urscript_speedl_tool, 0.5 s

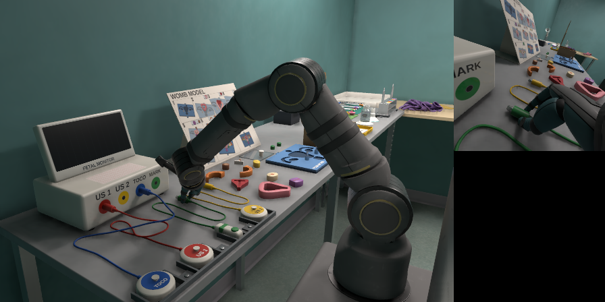R -114 417 910, -41 87 29, 58 0 82, 4, tips 13 28 104, 13 52 105, 5 36 57. Base. Camera 431, 0 29 96, 100 0 0

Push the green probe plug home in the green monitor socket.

speedl(in_tool([0.045, -0.020, -0.046, 0.02, 0.00, -0.03]), a=5)
rq_move(255)
set_thumb([0.000, 0.000, 0.000])
set_index([0.000, 0.000, 0.000])
set_middle([0.000, 0.000, -0.006])
set_base([0.000, 0.000, 0.000])
